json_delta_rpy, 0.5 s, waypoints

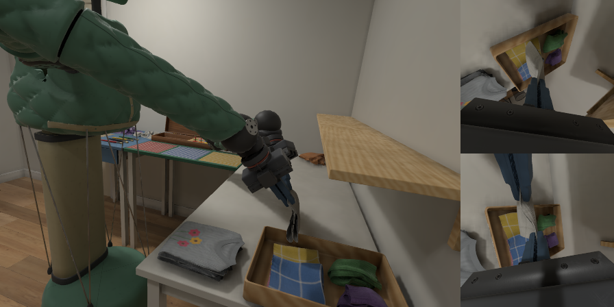R 909 -275 964, 60 27 -75, 77 7 64, 3. L 894 -192 964, 44 -52 -73, 72 -29 63, 3. Base. Camera 931 -849 1213, -29 92 -25, 94 32 8

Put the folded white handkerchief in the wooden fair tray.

{"right": {"position": {"x": 21.5, "y": -26.3, "z": -2.8}, "rotation": {"roll": -0.4, "pitch": 0.1, "yaw": 0.6}, "grip": 0.00}, "left": {"position": {"x": 20.3, "y": -24.3, "z": -3.8}, "rotation": {"roll": 0.1, "pitch": 0.1, "yaw": 1.0}, "grip": 0.00}}
